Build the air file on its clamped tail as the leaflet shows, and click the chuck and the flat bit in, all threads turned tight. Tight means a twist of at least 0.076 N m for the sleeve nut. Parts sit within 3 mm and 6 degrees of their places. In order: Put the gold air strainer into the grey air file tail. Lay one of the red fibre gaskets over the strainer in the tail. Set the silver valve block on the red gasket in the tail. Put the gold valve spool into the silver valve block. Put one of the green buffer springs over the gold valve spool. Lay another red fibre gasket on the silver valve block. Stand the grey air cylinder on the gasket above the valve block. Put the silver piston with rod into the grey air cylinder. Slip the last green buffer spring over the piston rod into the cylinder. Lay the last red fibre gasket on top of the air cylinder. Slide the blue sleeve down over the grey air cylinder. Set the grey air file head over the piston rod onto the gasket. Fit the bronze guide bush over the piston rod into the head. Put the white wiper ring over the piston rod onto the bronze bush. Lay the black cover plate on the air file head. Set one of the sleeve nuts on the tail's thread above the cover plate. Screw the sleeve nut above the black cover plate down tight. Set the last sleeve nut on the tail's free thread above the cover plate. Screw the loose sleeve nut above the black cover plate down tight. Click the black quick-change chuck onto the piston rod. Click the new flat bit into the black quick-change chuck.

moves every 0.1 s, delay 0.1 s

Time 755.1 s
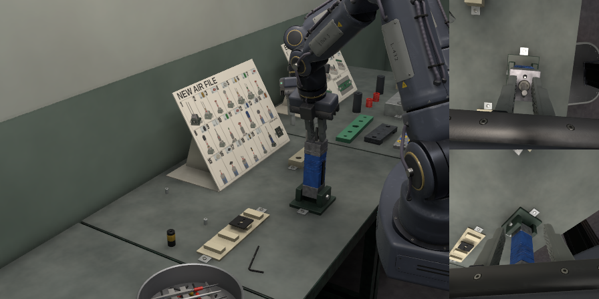C525 R550637599506595468598500519053e609536603 L553633565516596523583500444020e572528497

L500498497489500507500
L500498497489500507500
L500498497491500506500
L500499498493500505500
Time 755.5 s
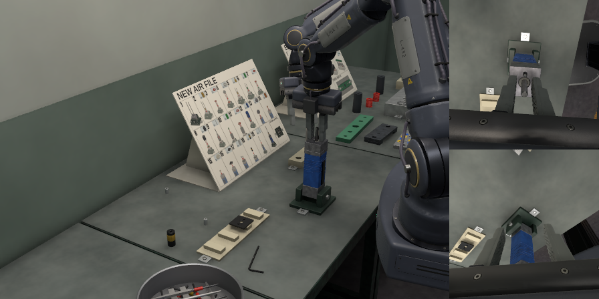C525 R550637599506595468598500519053e609536603 L553633564505600506583500444020e580529504

L500499498
L500499498499500501500
hold
L501499499500500500491
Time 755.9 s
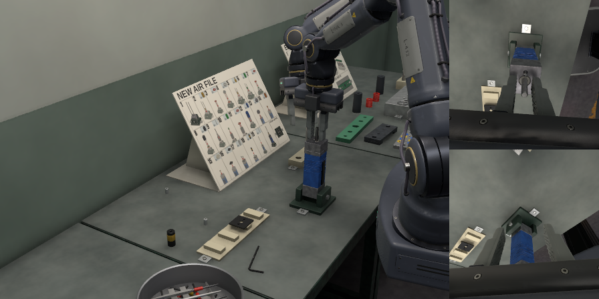C525 R550637599506595468598500519053e609536603 L553633564500600500583500444020e583530506

hold
hold
hold
hold
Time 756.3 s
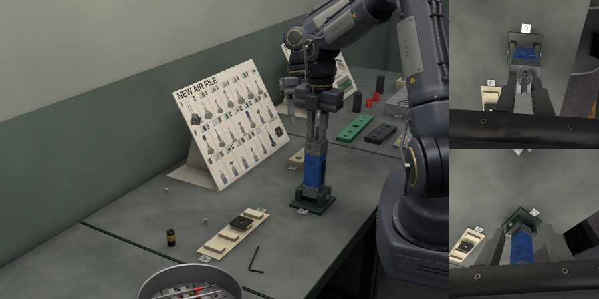C525 R550637599506595468598500519053e609536603 L553633564500600500583500444018e583530506

hold
L501500499
L501502499
L501505498
L500506498
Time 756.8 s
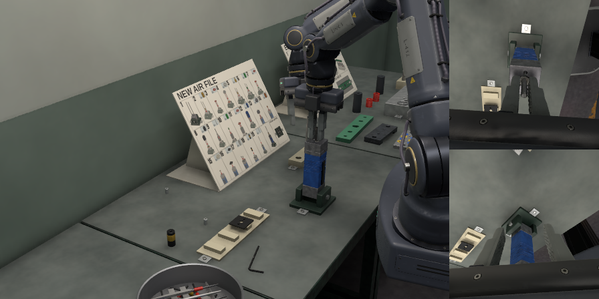C525 R550637599506595468598500519053e609536603 L553633564500600500583500444011e583531507

L500505499
hold
hold
L500502498
L500498497
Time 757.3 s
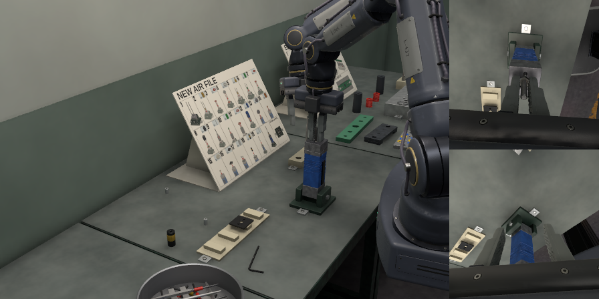C525 R550637599506595468598500519053e609536603 L553634564500600500583500444011e583531507

L495492489
R499499496500499500508 L491488479501501500500
R491503485501495500500e491505502 L493492468503504498500
R482507473501491500500 L498498460506506496500
